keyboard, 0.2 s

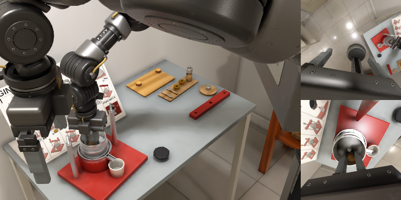R -211 784 799, 0 100 0, 99 0 -13, 24. L -168 391 390, 0 100 0, 1 0 100, 110. Base. Camera 909, -2 61 79, 100 2 0

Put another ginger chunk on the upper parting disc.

R> f4 x4
